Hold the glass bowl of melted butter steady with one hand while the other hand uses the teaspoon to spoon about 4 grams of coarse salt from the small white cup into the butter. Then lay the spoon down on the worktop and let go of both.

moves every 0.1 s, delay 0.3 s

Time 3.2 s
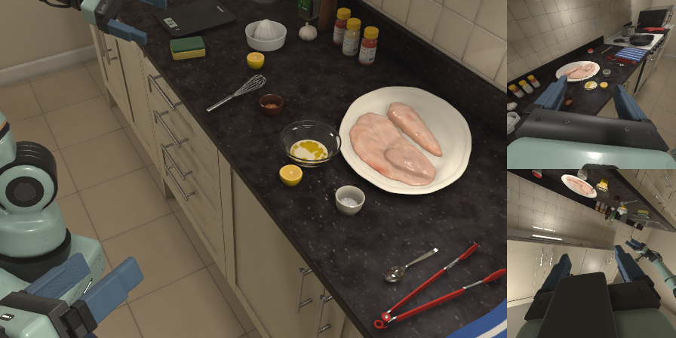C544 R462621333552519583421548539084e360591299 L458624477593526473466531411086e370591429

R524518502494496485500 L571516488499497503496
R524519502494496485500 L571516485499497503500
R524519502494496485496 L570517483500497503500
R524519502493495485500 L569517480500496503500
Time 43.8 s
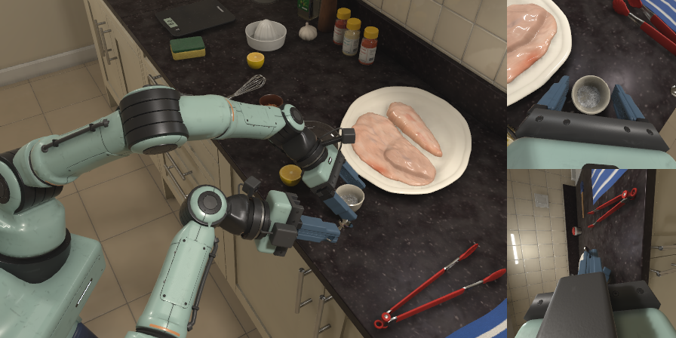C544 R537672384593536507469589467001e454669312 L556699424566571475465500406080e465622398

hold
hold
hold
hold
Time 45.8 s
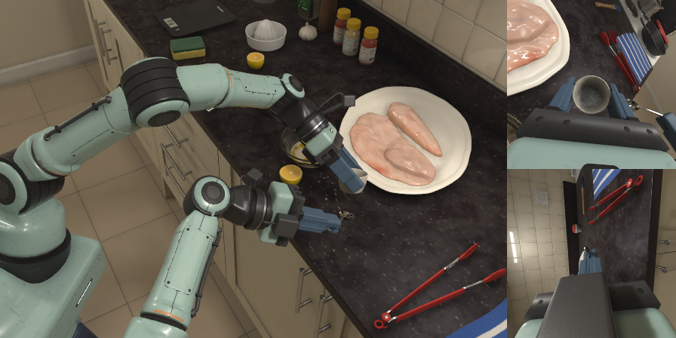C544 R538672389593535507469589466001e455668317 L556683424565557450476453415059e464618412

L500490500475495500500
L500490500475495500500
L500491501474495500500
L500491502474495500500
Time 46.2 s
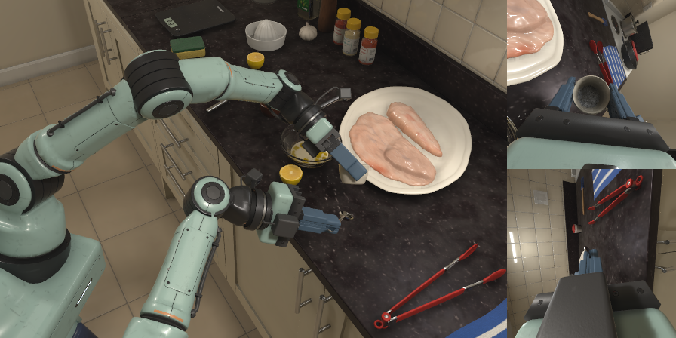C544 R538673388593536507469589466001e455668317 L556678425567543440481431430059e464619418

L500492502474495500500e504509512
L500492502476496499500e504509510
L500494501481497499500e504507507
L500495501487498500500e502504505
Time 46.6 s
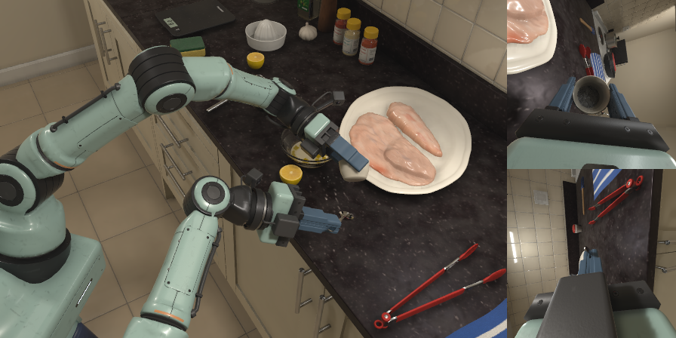C544 R538672388593536507469589467001e455668317 L556675425571525434485414451059e465621423

L500498501493498500500
L500499500498499500500
L500502499505501500500
L500503499512502500500
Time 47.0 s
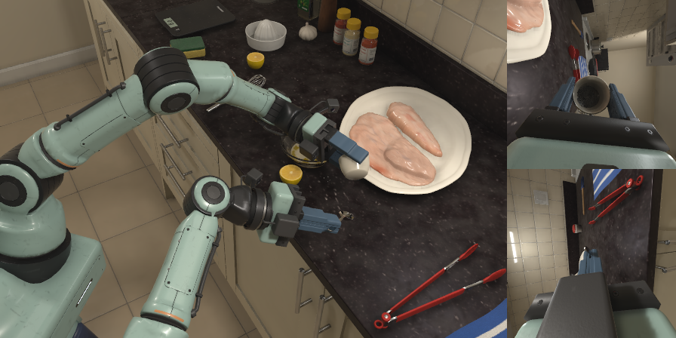C544 R538672388593535507469589467001e455668317 L556673425573510433486405471059e466623426

L500506499518504500500
L500507499522504500500
L500508499524505500500
L500508498525505500500
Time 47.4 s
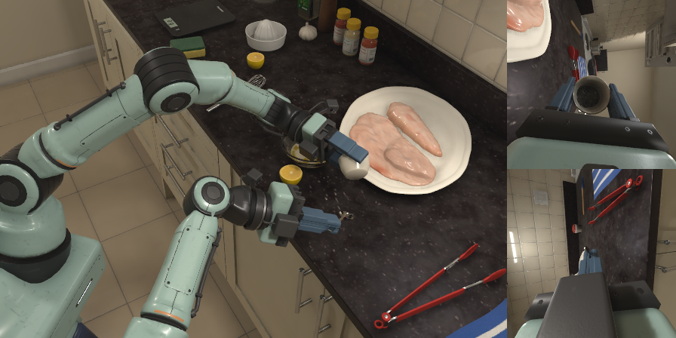C544 R538673388593536507469589466001e455668317 L556674425573511433486406469059e466623426

L500508499526505500500e498493483
L500509499526505500500
L500509499526505500500
L500511499525505500500
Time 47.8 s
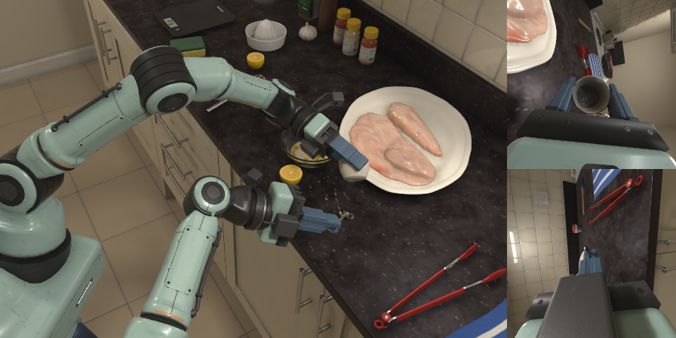C544 R538672388593536507469589467001e455668317 L556676425570528434484416448059e465621423

L500513500525505499500
L500517500525505498500
L500520500525505497500e500499477
L499522499526505497500e500501476
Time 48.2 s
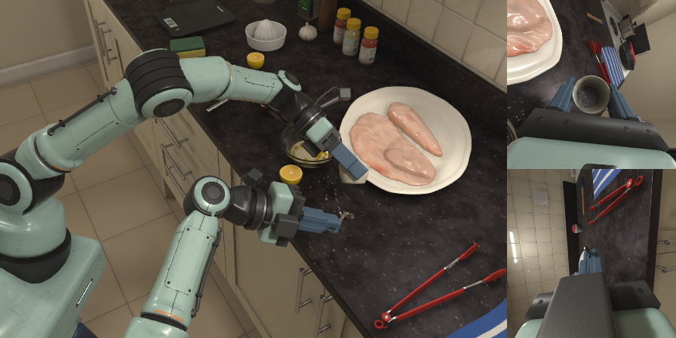C544 R538672388593536507469589467001e455668317 L556679425567545441480434428059e464619417

L499523499526504497500e500501474
L499523499526504497500e499502475
L499522499525505497500e500503475
L500522500524505497500
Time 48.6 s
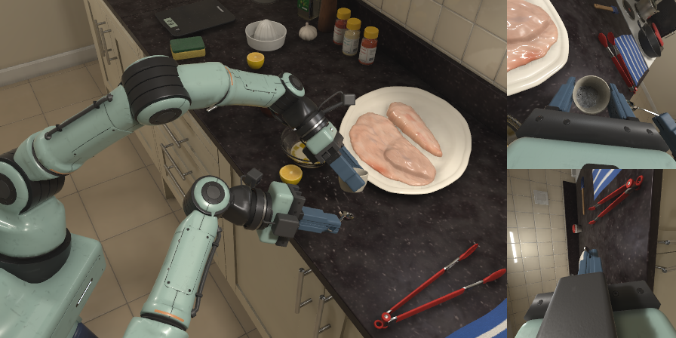C544 R538672388593535507469589466001e455668317 L556685425565558451475457414059e464618411

L500522500521504497500
L500522500517503498500
L500518500512502498500
L500513500508502499523
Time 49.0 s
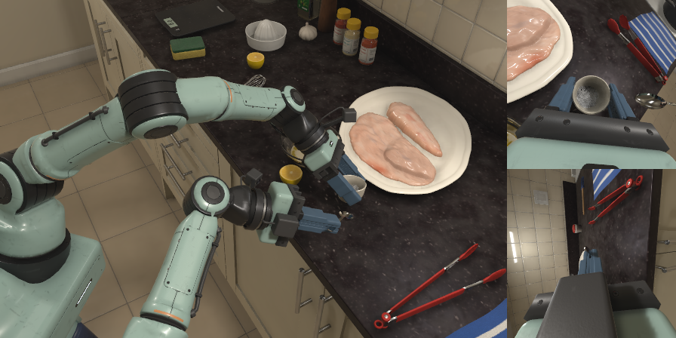C544 R538672388593536507469589466001e455668317 L556692424565567466469483407059e464619403

L500507500
hold
L500502500
hold
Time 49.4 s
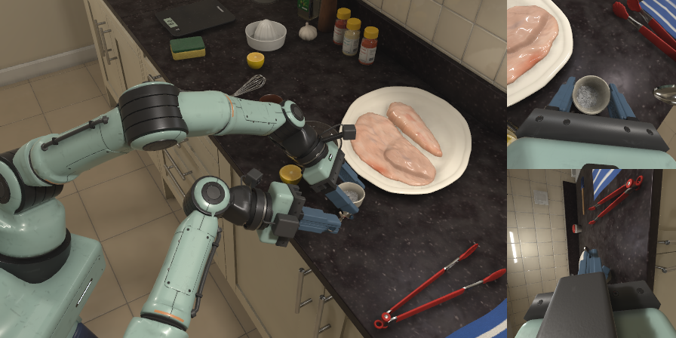C544 R538672388593536507469589467001e455668317 L556698424566571475466499406067e465621399

hold
hold
L499494500
L498486500500500500497
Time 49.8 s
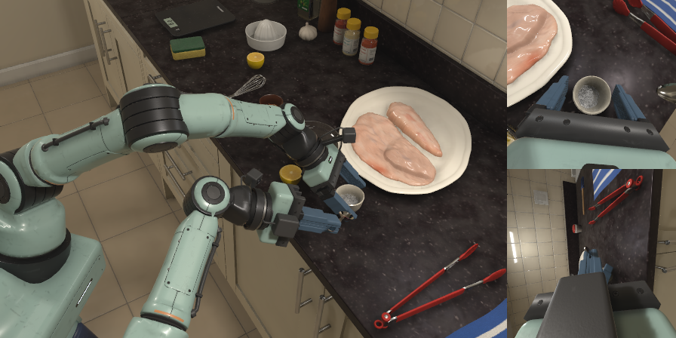C544 R538672388593536507469589467001e455668317 L556699424566571475465500406082e465621399

L497473502
L495464505499499500492e487482500
L491461517499496501500
L487464530498493501491
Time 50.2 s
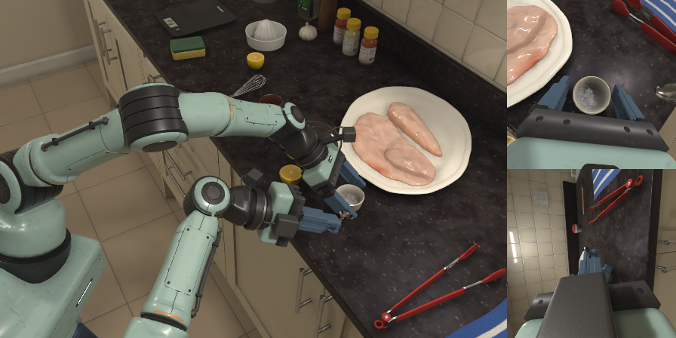C544 R538673388593536507469589466001e455668317 L556697424566571475465500406079e464620399

L483471547496489502500
L479477558495486503492e492488521
L477482566495484503500e495492524
L476485568495484503492e497495524
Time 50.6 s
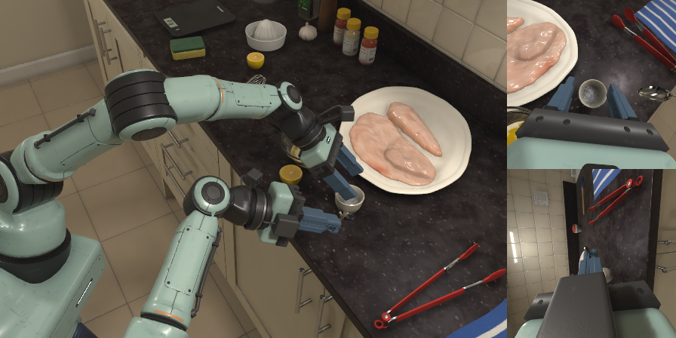C544 R538672388593535507469589467001e455668317 L553686428567571477468499405062e460615400

L475489569495484503500e499497527
L475493569495484503494e501500528
L474498569495484503500e503503529
L474500566495485503500
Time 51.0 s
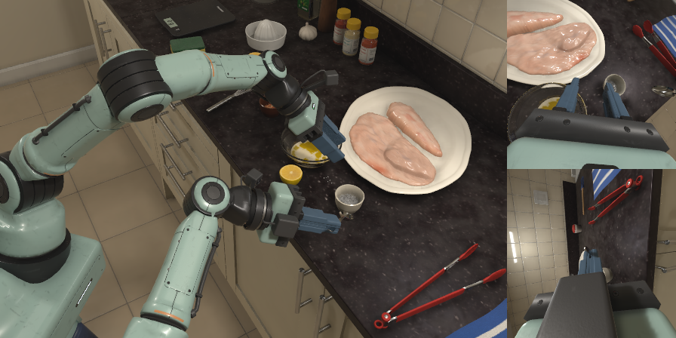C544 R538673388593536507469589467001e455668317 L547680447568572484483493402046e458611407

L478501555496487503500
L483500542497490502500
L490501525
L495501513499497501500
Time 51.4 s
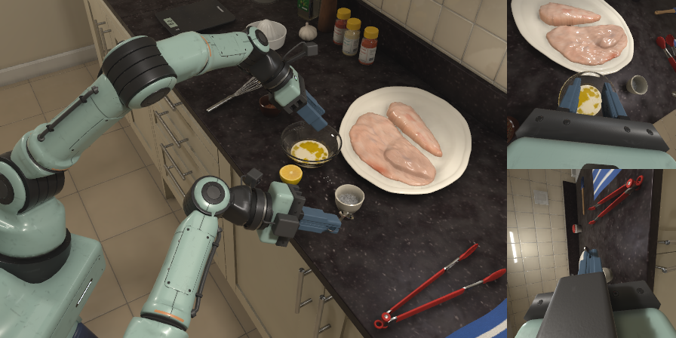C544 R538672388593536507469589467001e455668317 L539678469567573491501487401040e459612416

hold
hold
hold
R502499506498500501500 L501505499500500500494
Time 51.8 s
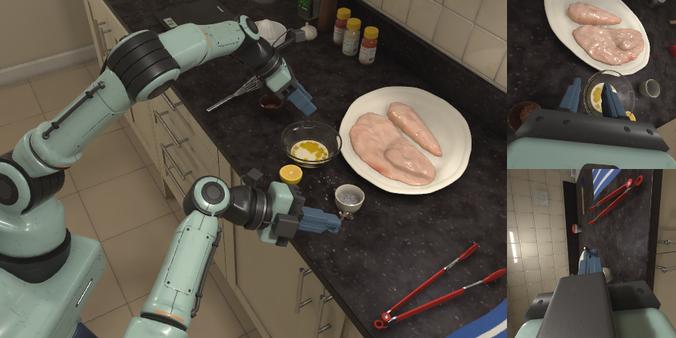C544 R538672388593536507469589466001e455668317 L535678480567574495510485402040e459613421

R504498515496499501500 L502510499500500500492
R508497529491497502500 L504519498
R511497541487495502500e502486544 L505525499
R513497549485494502500 L504526499
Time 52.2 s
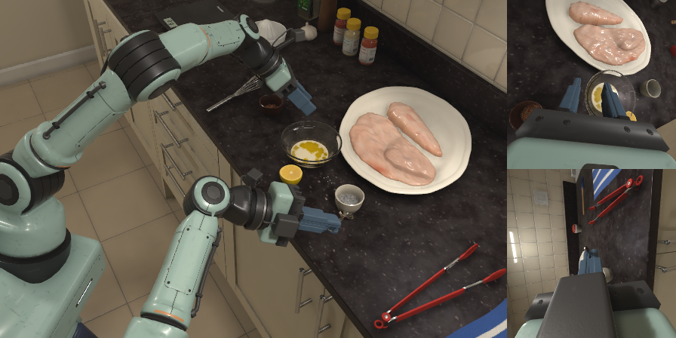C544 R538672389593536507468589466001e455668318 L535679480566575495510485402035e459613421

R514497552484494502500 L503524499
R512498544486495502500 L501518500
R509498535489496501500 L500513500e505507500
R505499521 Le504505499
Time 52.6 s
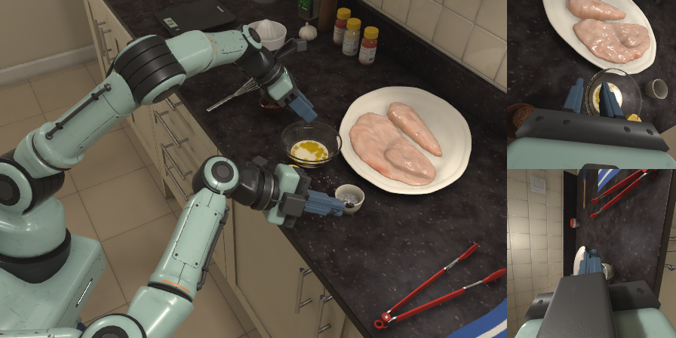C544 R541672399592539506468583455001e456664329 L536685479566575495510484402032e461616422

R502499510
L500501500
hold
L500500500500500500468
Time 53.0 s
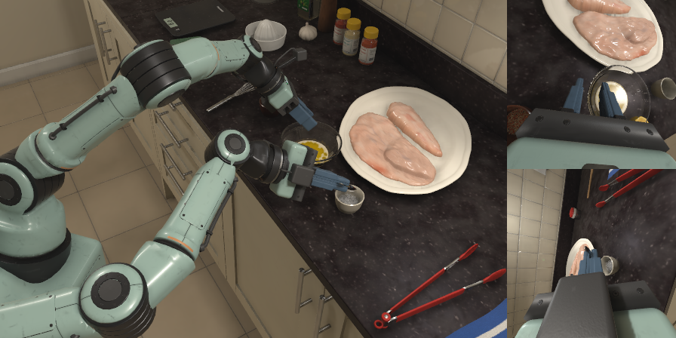C544 R545671412591541505469576443001e454659345 L536690479566575495510484402032e463618422

hold
hold
hold
hold
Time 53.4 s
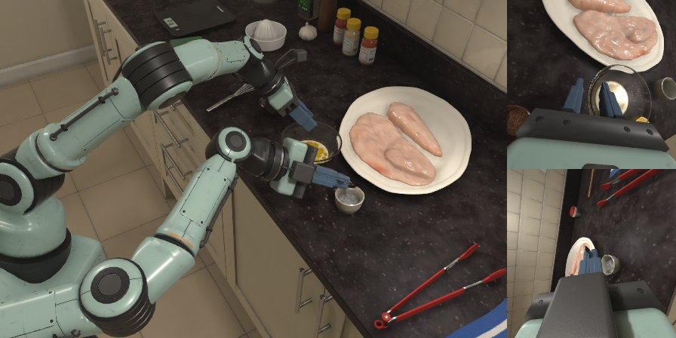C544 R545671412591541505469576442001e454659346 L536690479566575495510484402030e463618422

hold
hold
hold
R500504501499500501500
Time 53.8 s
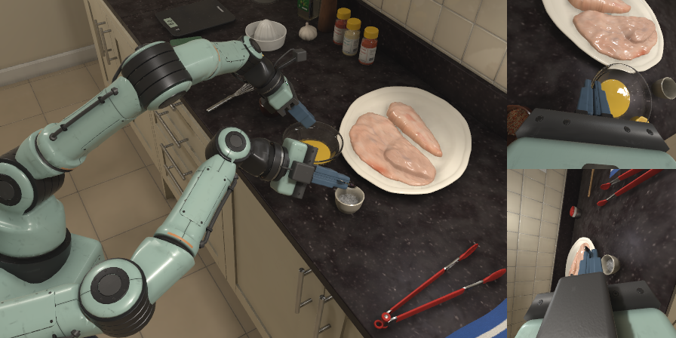C544 R545671412591541505469576442001e454659346 L536690479566575495510484402005e463618422

R501509501
R501518502497500502500
R501525502496500502500
R501526502496500502500
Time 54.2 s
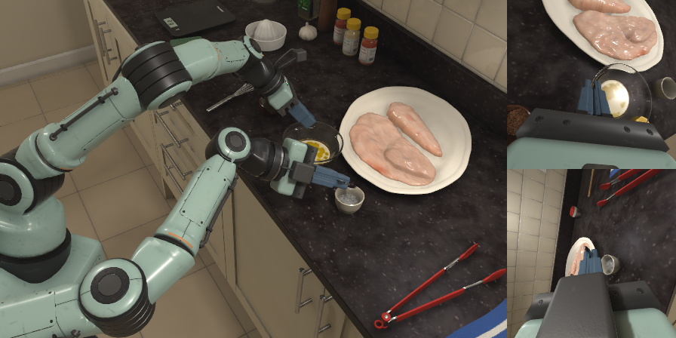C544 R545671412591541505469576442001e454659346 L536690479566575495510484402005e463618422

R501524501497500502500
R500520499500500500500
R499518498504500498500e502516491
R499516497510500494500e504522482
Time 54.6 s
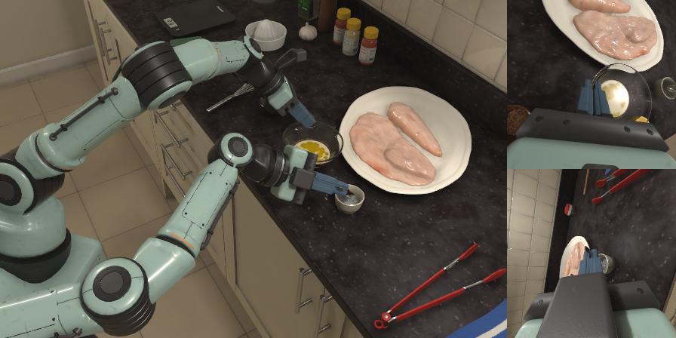C544 R545677413590543504468573440001e453661347 L536690479566575495510484402005e463618422

R499514497515500491500
R500514499519500489500
R500513500519500489500
R500510501515499491500
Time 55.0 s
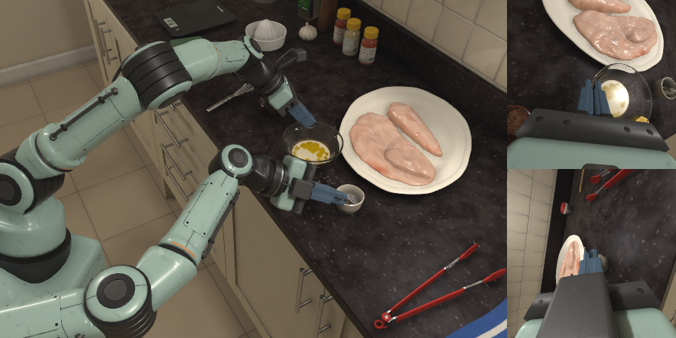C544 R545683413591542505469575442001e454665345 L536690479566575495510484402005e463618422

R500505501510500494500
R499501500508500495500
R499498498509500495500
R498496497512500493500
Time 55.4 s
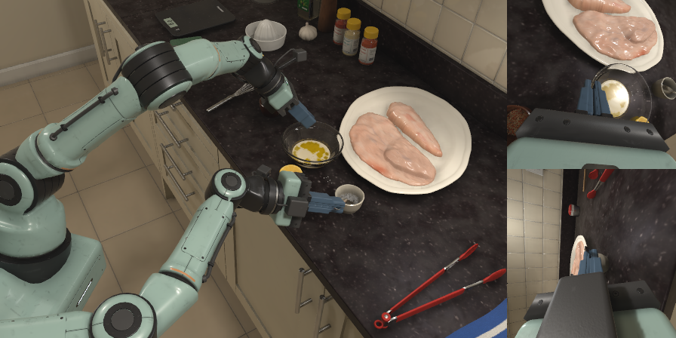C544 R545687412595529512478588457001e455673339 L536690479566575495510484402005e463618422

R498494496514500491500
R497490494515500490500
R496486493515500491500e498517486
R496485492512500493500e498512487
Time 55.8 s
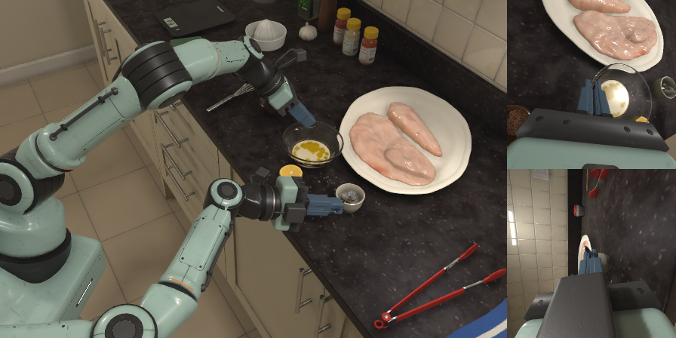C544 R545687412596522514483593466001e455677337 L536690479566575495510484402005e463618422

R496487494508500495500
hold
R499496498
R500498499
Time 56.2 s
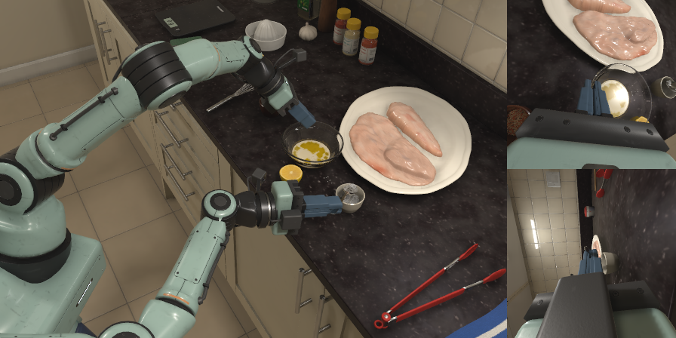C544 R544684410598510517493598481001e454681333 L536690479566575495510484402005e463618422

hold
hold
hold
R497498505
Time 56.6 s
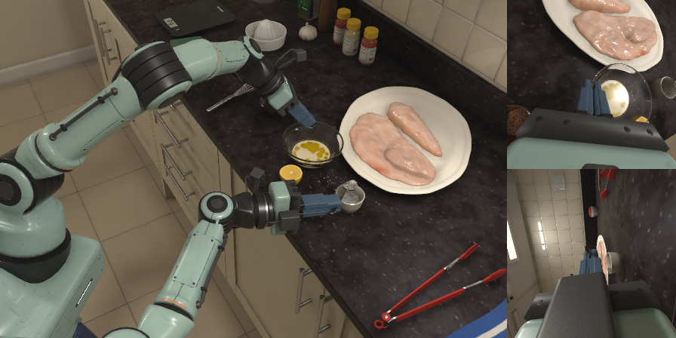C544 R543682409598507517495599485001e454682331 L536690479566575495510484402005e463618422

R493496512500501500500
R486493523500502501500
R480491532499503502500
R476489538498503502500
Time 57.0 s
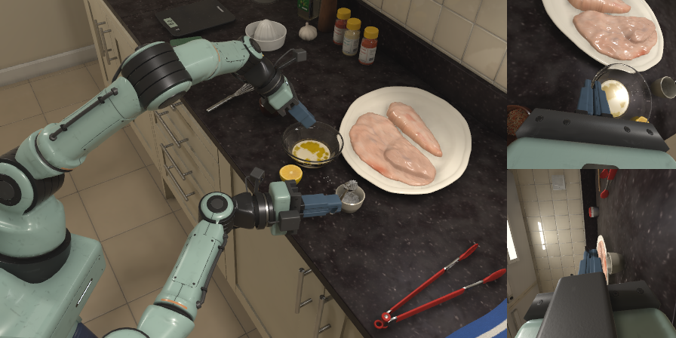C544 R543682409598507517495599485001e454682331 L536690479566575495510484402005e463618422

R475488540496503502500
R477489540492503502500
R478489541489502503500e491484543
R480490539486501503500
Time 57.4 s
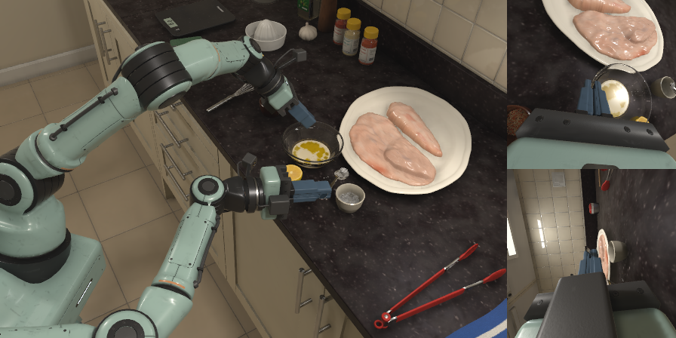C544 R538679418599509515494599484001e454680339 L536690479566575495510484402005e463618422

R482491538484499503500
R487493532482496502500
R492493525481494502500
R498494518480491501500
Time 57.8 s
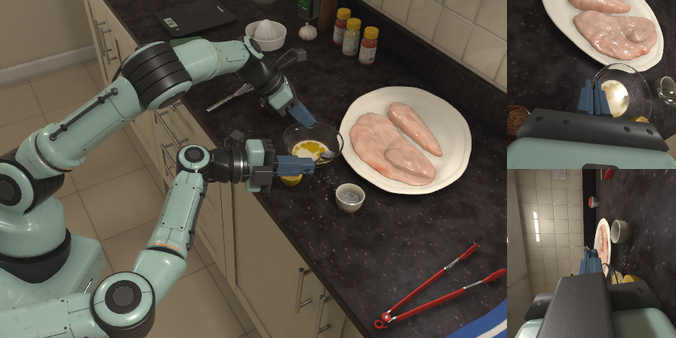C544 R531676430599513511490596475001e452675352 L536690479566575495510484402005e463618422

R501494514480490500500
R503493512480488499500
R504494512480488499500
R504494512479488500500
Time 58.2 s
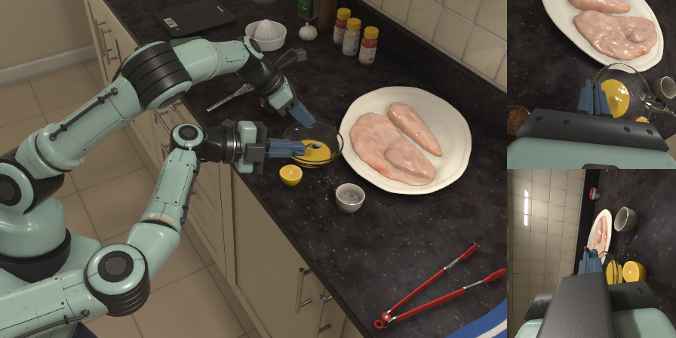C544 R528674439598518513490589455001e449669360 L536690479566575495510484402005e463618422

R504495513479488500500
R503496514479488500500e498489504
R502497515479487499500
R502497516480487499500
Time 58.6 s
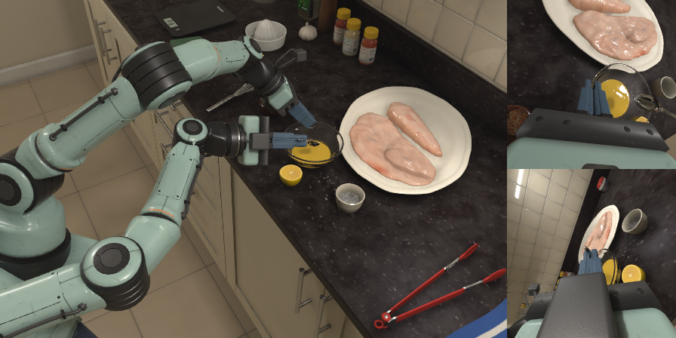C544 R529672443596521521497577436001e449664360 L536690479566575495510484402005e463618422

R502497515480488499500
R503497513483490500500
R503496509487491501500
R506493502492493503500
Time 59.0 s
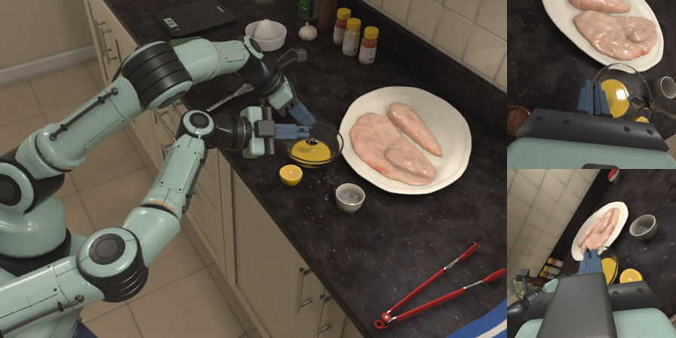C544 R530670448592526528507560420001e449661361 L536690479566575495510484402005e463618422

R509488494496493505500
R515482481502494507500
R521479468507494509500
R527483455511494511500
